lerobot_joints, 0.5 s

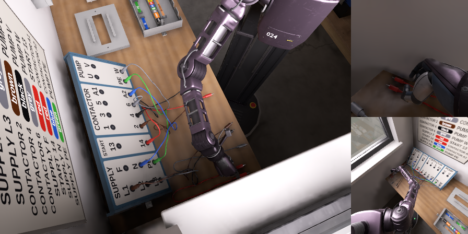R joints 43 22 -46 71 82 -54 -14, 548 7 64, -23 46 -86, 76 64 14, 10, tips 15 23 90, 14 56 92, 5 36 62, -8 34 56, -18 32 50. Torso joints 745. Base. Camera 750 -200 958, -33 -7 -94, -32 95 4
{"j1.pos": 43.5, "j2.pos": 21.8, "j3.pos": -45.7, "j4.pos": 70.5, "j5.pos": 82.2, "j6.pos": -54.4, "j7.pos": -13.9, "grip.pos": 13, "thumb_x.pos": 14.7, "thumb_y.pos": 23.4, "thumb_z.pos": 90.4, "index_x.pos": 14.4, "index_y.pos": 56.1, "index_z.pos": 91.5, "middle_x.pos": 4.8, "middle_y.pos": 36.2, "middle_z.pos": 62.0, "ring_x.pos": -8.5, "ring_y.pos": 34.0, "ring_z.pos": 55.8, "little_x.pos": -17.7, "little_y.pos": 32.4, "little_z.pos": 49.6, "t1.pos": 745.3, "forward.pos": 0.0, "left.pos": 0.0, "turn_left.pos": 0.0}

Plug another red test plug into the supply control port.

{"j1.pos": 37.4, "j2.pos": 17.9, "j3.pos": -47.5, "j4.pos": 68.5, "j5.pos": 76.8, "j6.pos": -45.7, "j7.pos": -12.9, "grip.pos": 13, "thumb_x.pos": 14.4, "thumb_y.pos": 22.7, "thumb_z.pos": 90.8, "index_x.pos": 14.3, "index_y.pos": 55.7, "index_z.pos": 91.5, "middle_x.pos": 4.7, "middle_y.pos": 36.3, "middle_z.pos": 62.3, "ring_x.pos": -8.8, "ring_y.pos": 34.0, "ring_z.pos": 56.1, "little_x.pos": -17.5, "little_y.pos": 32.4, "little_z.pos": 49.8, "t1.pos": 745.4, "forward.pos": 0.1, "left.pos": -0.1, "turn_left.pos": 0.0}
